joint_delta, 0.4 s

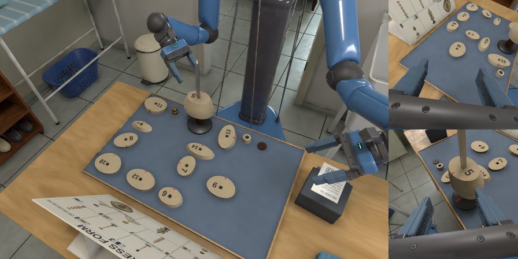R joints 16 -4 132 58 -103 127, 431 -121 179, 35 76 -54, 91 -41 1, 72. L joints 33 42 72 61 -110 107, 640 362 227, 35 -76 -55, -91 -42 0, 82. Torso joints 653. Base. Camera 1083 295 821, -53 -33 -78, -48 87 -5

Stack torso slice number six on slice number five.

R498500500499501501500 L501501498500500499500 B563430500
